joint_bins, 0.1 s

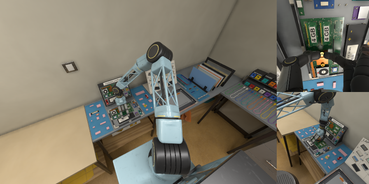R joints 29 60 42 108 -57 44 -128, 648 39 24, -12 0 -99, -99 7 12, 6, tips 0 -18 158, 30 118 163, 0 11 160, -30 114 166. Torso joints 563. Base. Camera 12 168 935, 62 -30 -72, -44 -90 0

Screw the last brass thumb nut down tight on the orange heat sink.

128 126 123 128 141 121 158 0 128 128 128 128 125 129 128 127 128 128 127 129 128 128 128 128
